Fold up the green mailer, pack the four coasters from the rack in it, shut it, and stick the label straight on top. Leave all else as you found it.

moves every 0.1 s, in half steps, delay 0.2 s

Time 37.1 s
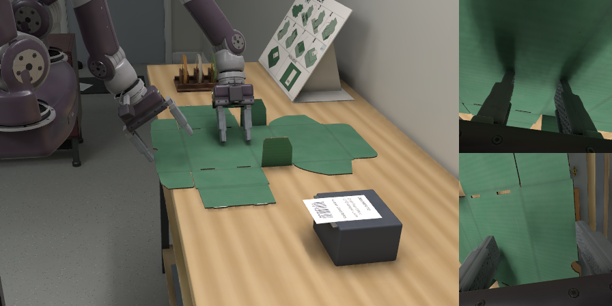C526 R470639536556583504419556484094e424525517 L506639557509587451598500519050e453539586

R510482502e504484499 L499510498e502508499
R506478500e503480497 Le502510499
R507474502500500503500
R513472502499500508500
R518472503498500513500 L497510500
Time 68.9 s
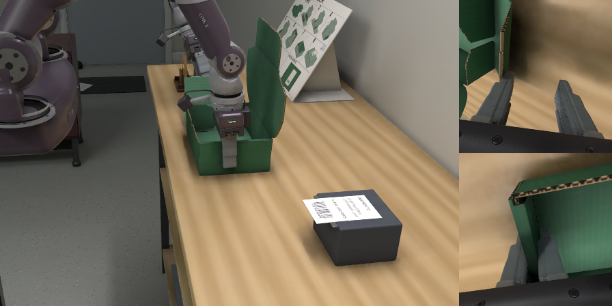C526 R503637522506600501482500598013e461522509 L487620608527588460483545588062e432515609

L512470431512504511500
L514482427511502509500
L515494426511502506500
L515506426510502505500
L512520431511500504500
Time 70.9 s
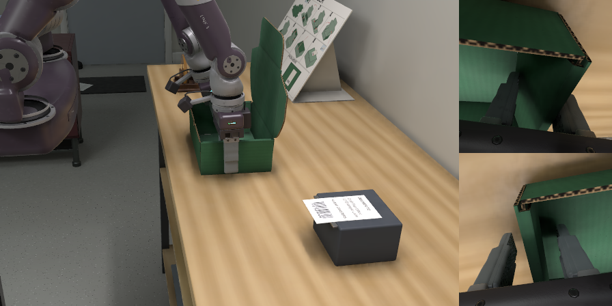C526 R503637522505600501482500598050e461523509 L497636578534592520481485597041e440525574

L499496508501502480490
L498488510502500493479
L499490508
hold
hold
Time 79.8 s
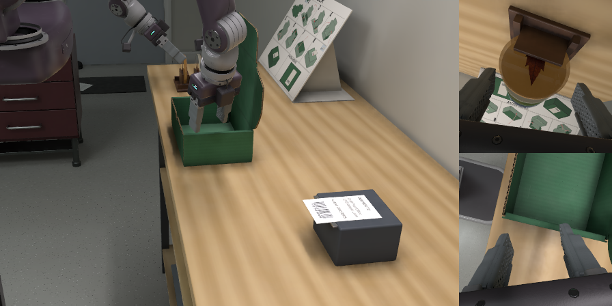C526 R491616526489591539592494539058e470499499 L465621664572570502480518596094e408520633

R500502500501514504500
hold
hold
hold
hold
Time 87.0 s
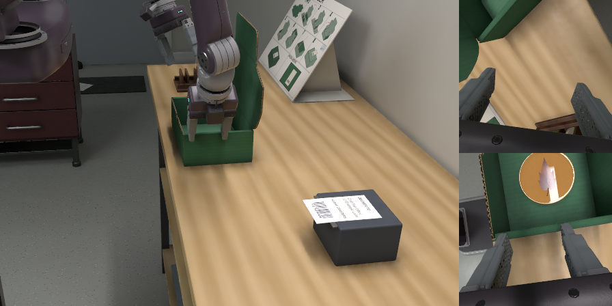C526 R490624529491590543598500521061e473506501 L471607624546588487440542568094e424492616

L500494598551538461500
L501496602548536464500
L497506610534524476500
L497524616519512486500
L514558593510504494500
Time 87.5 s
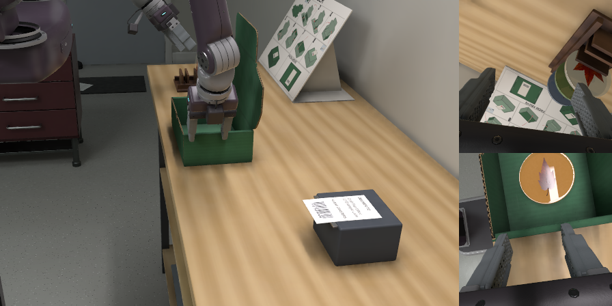C526 R490624529491590543598500521061e473506501 L472607651570571500478521595094e411506623

L528580560
L521558527
L504518507
hold
L499496498
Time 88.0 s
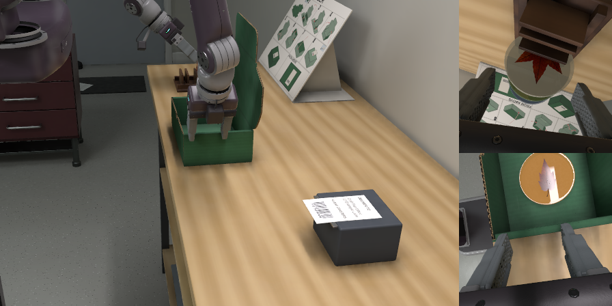C526 R491624529491590543598500521061e473506501 L477621666572569501481518597094e415522633

L500502497
L499520496e507514508
L499538493
L501538492
L501528492
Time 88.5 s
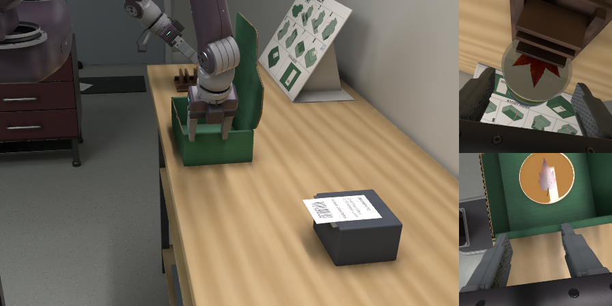C526 R491624529491590543598500521061e473506501 L476624665572570502480517596094e416525634

L498516494
L497508497500500500460
L499502498500500500460
L499500498500500500460
L499500498500500500490
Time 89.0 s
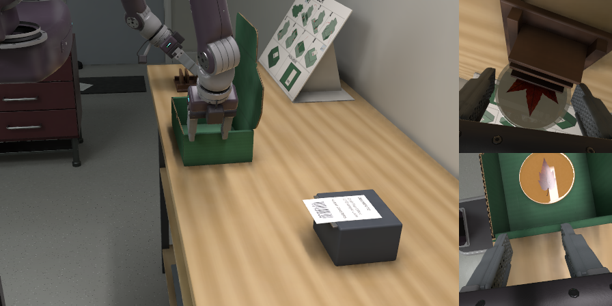C526 R491624529491590543598500521061e473506501 L477630664572569502481518596091e416529635

L499498498501500502490
L499482498501500502490
L497460497
L497436497
L498424489498500501500
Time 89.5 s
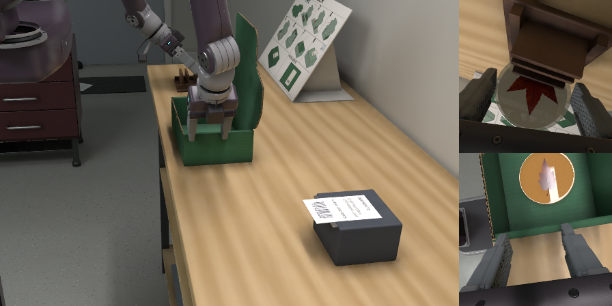C526 R490624529491590543598500521061e473506501 L476624664572570502480517597091e416526634

L496428446491494505500
L495442402484488512500
L493464385469476522500
L494484389452466533500
L495496396446462539500
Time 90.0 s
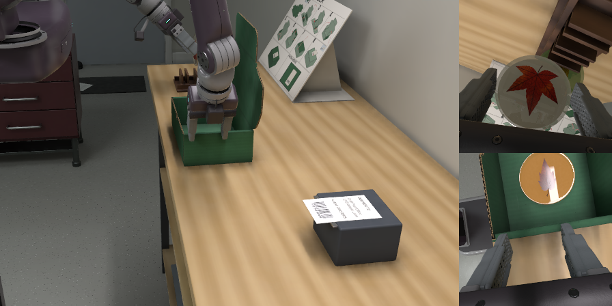C526 R490624529491590543598500521061e473506501 L475610644562579500463530588091e415506621

L493498400447460540500
L492496399447460540500
L493494397447460540500
L496496395446460539500
L501498391446460539500
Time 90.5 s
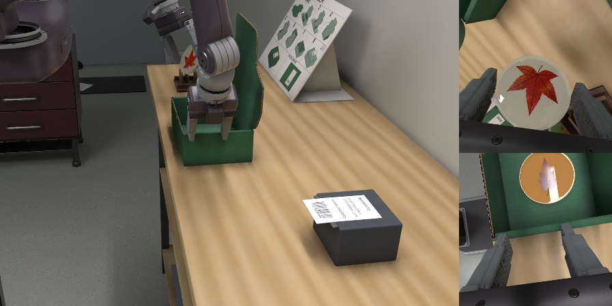C526 R490624529491590543598500521061e473506501 L474609617534591476422541547091e431492617

L515504379449460539500
L532510372452462536500
L544514367452464533500
L548516369455466531500
L549516370457466529500
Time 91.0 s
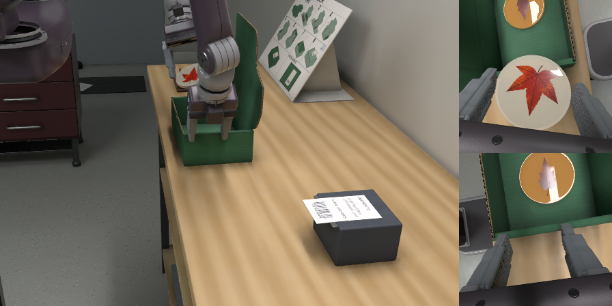C526 R490624529491590543598500521061e473506501 L481611584516582446402519500091e447497609

L549518376460468527500
L535536396475480517500
L521556421488492505500
L511572443
L507576462
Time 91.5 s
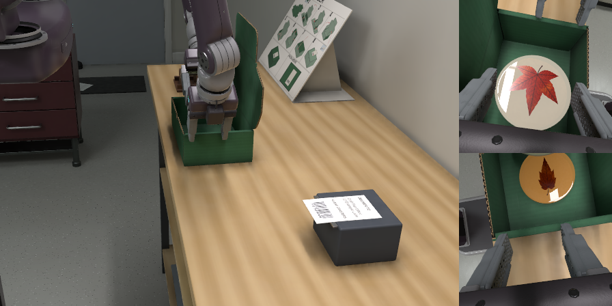C526 R490624529491590543598500521061e473506501 L491622556514571431402500480091e459514595

L501560480
L499538493
L498524501
L498518501
L498508501
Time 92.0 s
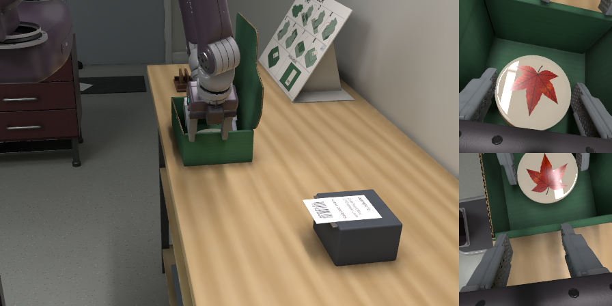C526 R490624529491590543598500521061e473506501 L492635552515570431402500479091e462528592

hold
hold
L498502501
L498500501502500499510
hold
L497496500
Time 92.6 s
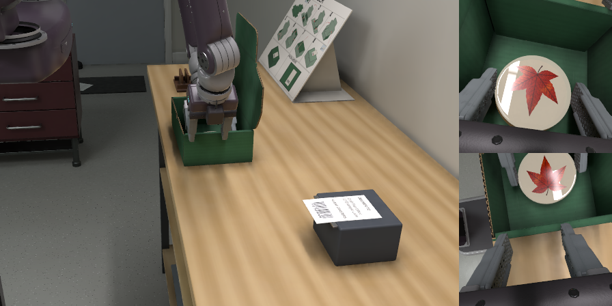C526 R490624529491590543598500521061e473506501 L492635552515570431402500479094e462529592

L497480500
L497458505
L494430529
L486414557
L477418583502504499500
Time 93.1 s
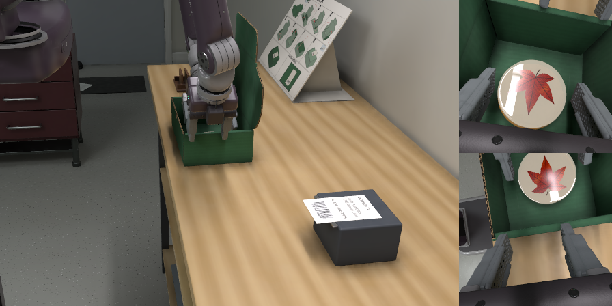C526 R490624529491590543598500521061e473506501 L491627555516571431402501478094e460520594

L470432600509508495500
L461454605524520485500
L454472606539532472500
L451484603547538465500
L450484601549540465500
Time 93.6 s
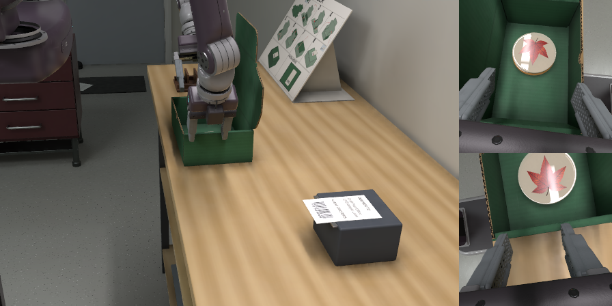C526 R490624529491590543598500521061e473506501 L483611581517579441402516493094e449501608

L450484601551540464500
L456486602551540464500e445462521
L477490602549540465500e456476522
L499492603551540464500
L514496602551538464500
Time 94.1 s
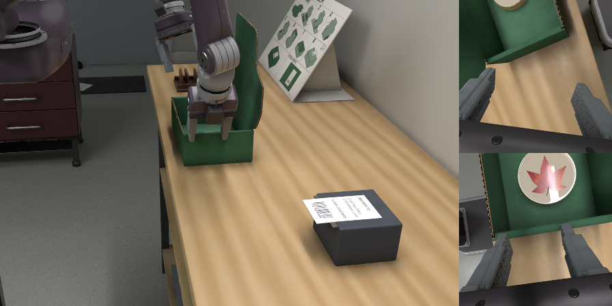C526 R490624529491590543598500521061e473506501 L473607609532590471419542542094e434490614

L519496602551538464500
L522496602551538464500
L525494603552538463500
L525492603551538461500
L522494605548536464500
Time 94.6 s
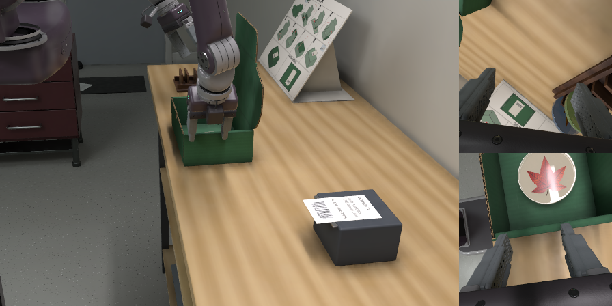C526 R490624529491590543598500521061e472506501 L479607636557582495457535584094e421498618

L513506613534524476500
L507522615518512487500
L517556591
L530580559
L521558527504498499500
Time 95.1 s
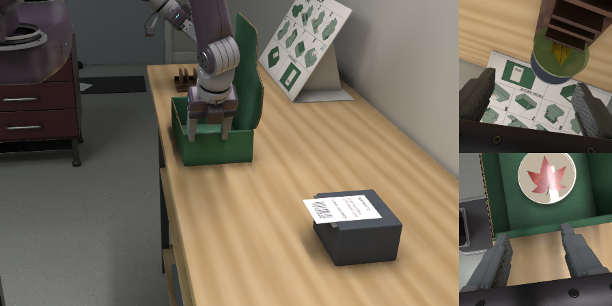C526 R490624529491590543598500521061e472506501 L485615666572570500482519596094e419516632

L505518506
hold
hold
L499522496
L501544492
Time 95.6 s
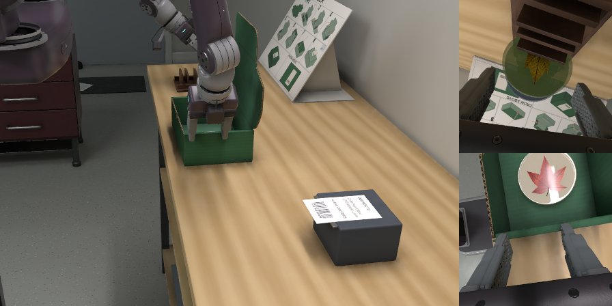C526 R490624529491590543598500521061e472506501 L487620668572569502481517597094e421524634

L499544490
L498532491
L498518494
L499508496500500500460
L499502498500500500460
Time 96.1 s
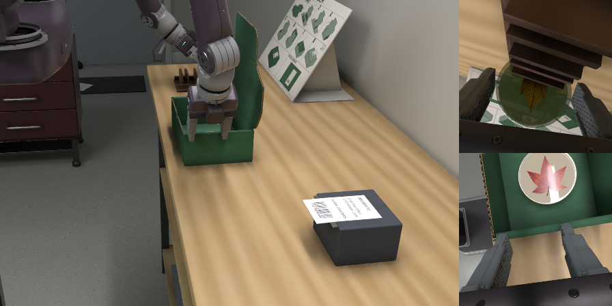C526 R490624529491590543598500521061e472506501 L487630666572570502481517597094e422532634

L499500498500500500460
L499502498500498500490
L499498498500498500490
L497482497500500500490
L497460497
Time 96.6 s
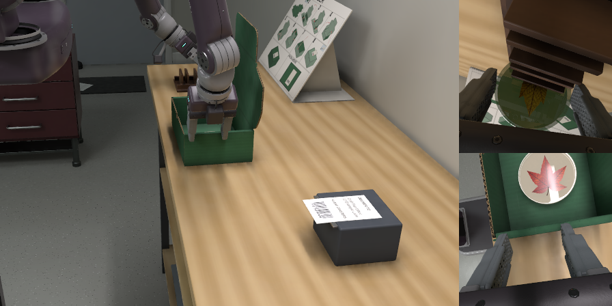C526 R490624529491590543598500521061e472506501 L488630666572569502480517597091e422532634

L499436498
L497424490498500501500
Re500502500 L491428447492496507500e498416467
L486442401484488512500
L480466385467476523500
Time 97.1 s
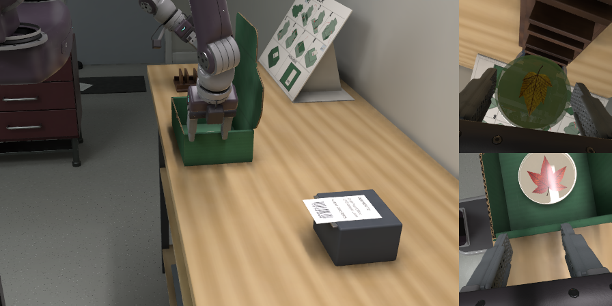C526 R490624529491590543598500521061e472506501 L487614662571571502478519596091e420516629

L475486385453466535500
L474494390449462539500
L471496393447460540500
L470496394446460539500
L470496391445460540500
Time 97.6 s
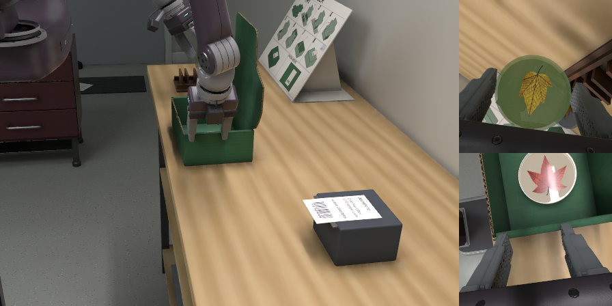C526 R490624529491590543598500521061e472506501 L480610632548587490441540571091e427497619

L474496387446460541500
L480496385446460541500
L502502377449460539500
L525510370452464536500
L540514365452464533500
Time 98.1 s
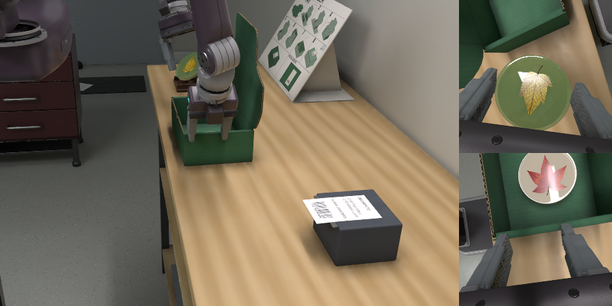C526 R490624529491590543598500521061e472506501 L475609602523589461408533521091e441492614

L547516367455466531500
L549516370457466529500
L549518373458468528500
L536530395473480518500
L520546416488492505500
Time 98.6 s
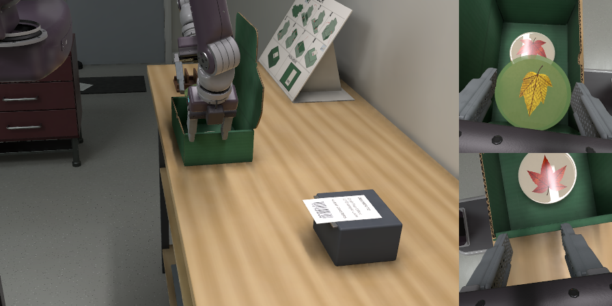C526 R490624529491590543598500521061e472506501 L489615564514572432402501481091e455507601

L511560443
L506566461499498498500
L501554480
L499536496
L498522501
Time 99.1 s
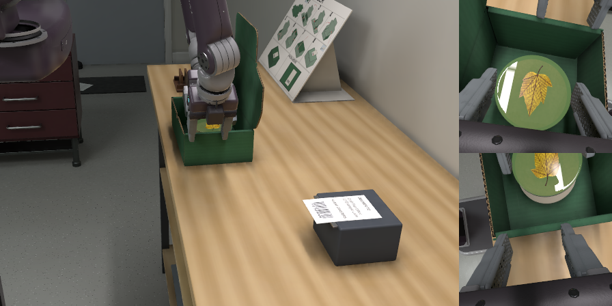C526 R490624529491590543598500521061e472506501 L492630552515571431402500479091e461523592

L497516500
L497510500
hold
hold
hold
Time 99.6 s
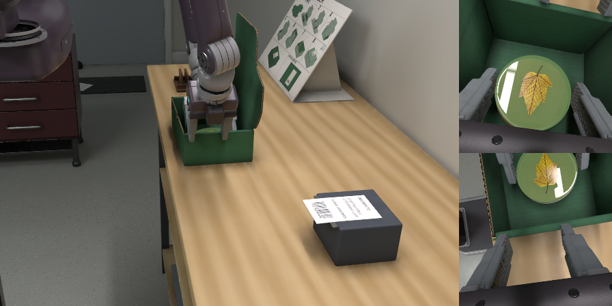C526 R490624529491590543598500521061e472506501 L492633552515570431402500479091e462527592

L497504500502500499510
hold
L499490498
L500466500
L494442518
L488422547
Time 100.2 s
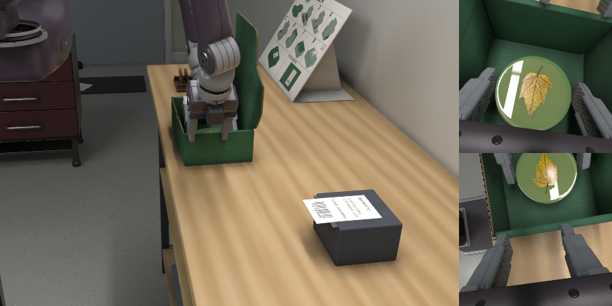C526 R490624529491590543598500521061e472506501 L492631552515571431402500479094e461524592

L480420575502502499500
L473434597505506496500
L464454605516514488500
L455472607533528477500
L450480604544536468500
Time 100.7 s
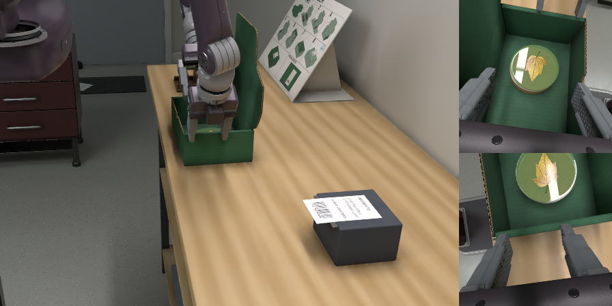C526 R490624529491590543598500521061e472506501 L485612576516576437401510486094e453505605

L450484601548540464500
L453484599551540464500
L454484600551540464500
L471488601549540465500e448474519
Re501502502 L502492604549538465500e462492517
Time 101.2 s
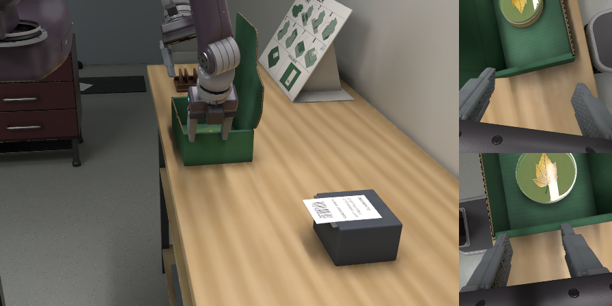C526 R491624529491590543598500521061e472506501 L474608601527589463412538528094e438491612

L529496604551538464500
L543498605551538464500
L549496609551538464500
L549494606551538464500
L550492607552538463500
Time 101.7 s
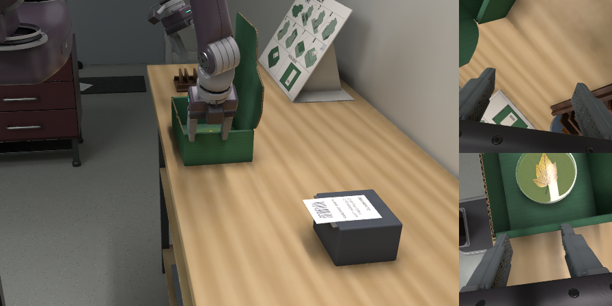C526 R490624529491590543598500521061e472506501 L483607632552585491449539577094e428495617

L549492609551538461500
L537498611539530469500
L520512618526516481500
L515538606513506491500
L526572576
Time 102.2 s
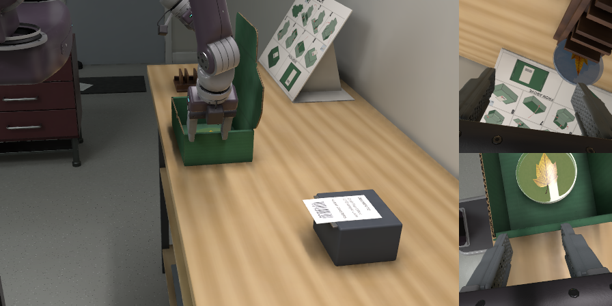C526 R490624529491590543598500521061e472506501 L494609662571570501481518596094e423512627

L527570540
L513536515
hold
hold
hold
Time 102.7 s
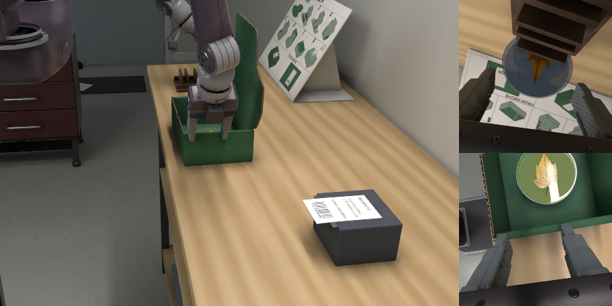C526 R490624529491590543598500521061e472506501 L498620670572570502481518597094e427527635

L499522496
L499544490
L499542490
L499530493
L500518494
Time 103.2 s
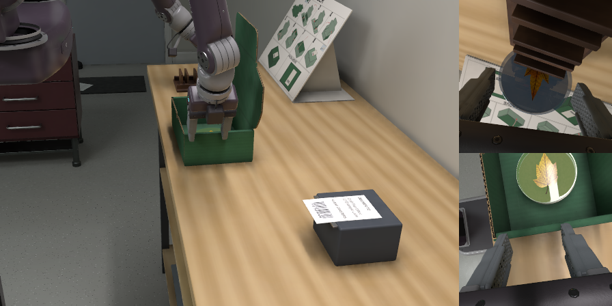C526 R490624529491590543598500521061e472506501 L498628668572570502481517597094e427533635

L499508496502500499460
L499500498502500499460
L499498498500500500490
L499498498500500500490
L499496498500500500490
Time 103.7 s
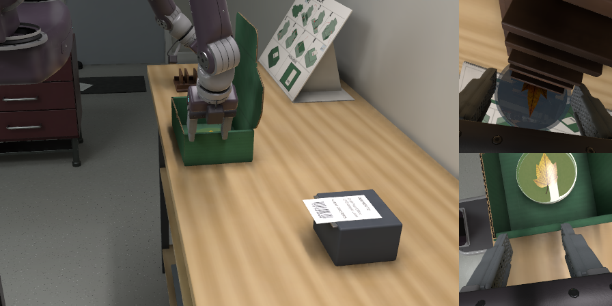C526 R490624529491590543598500521061e472506501 L499630668572569502481517597091e428536635

L497480497
L497458497
Re500502500 L499436498e500442500
L498424489498500501500
L491428447493496504500
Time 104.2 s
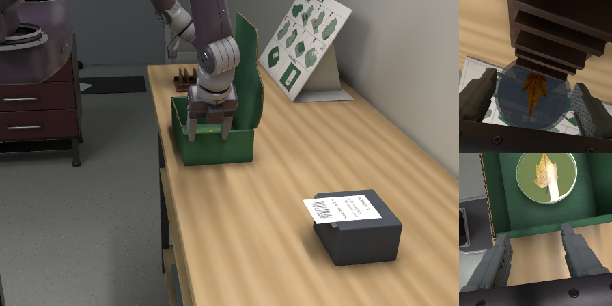C526 R490624529491590543598500521061e472506501 L498622668572569502481517597091e427528634

L480442401485488510500
L465464383470476523500
L453486382453466535500
L450496387447462540500
L450498390446460541500
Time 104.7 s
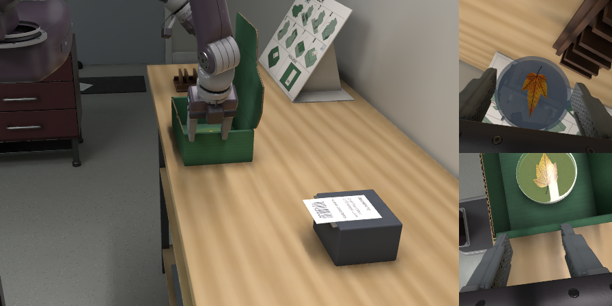C526 R490624529491590543598500521061e472506501 L490610642557582497455534582091e427506622

L447496390446460541500
L447494387446460541500
L449494383446458541500
L459498382447460540500
L487504374449460539500
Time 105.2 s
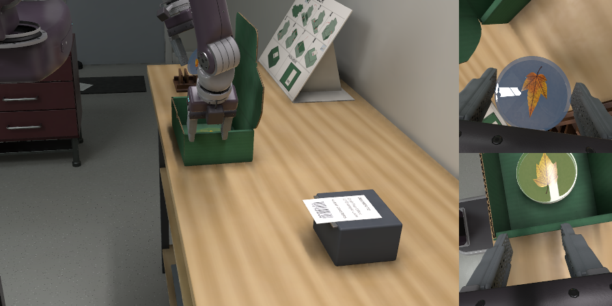C526 R490624529491590543598500521061e472506501 L477609612529591471416539537091e436492617

L517510367450462537500
L537516368452464533500
L545518366454464532500
L550516368455466531500
L549516373458468528500
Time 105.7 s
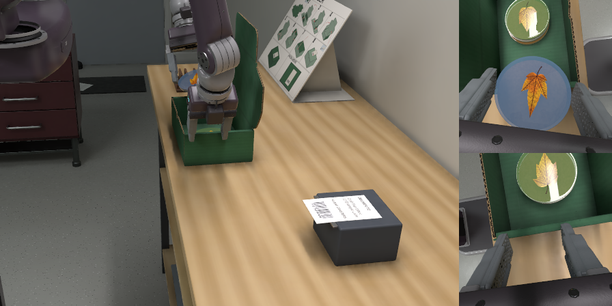C526 R490624529491590543598500521061e472506501 L482612581516581444401517496091e450500607

L536524392473478518500
L522534418
L511550443
L506560461
L501550480
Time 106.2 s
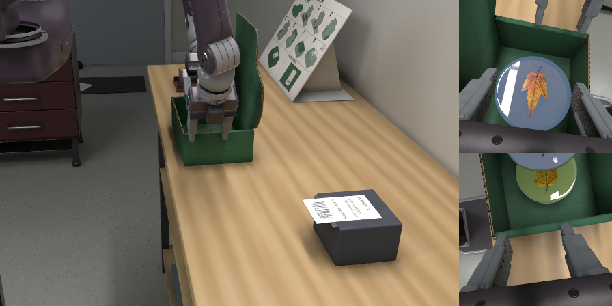C526 R491624529491590543598500521061e472506501 L491623554514571431402500479091e459515593

L499536496
L498524501
L497518500
L497508500
hold
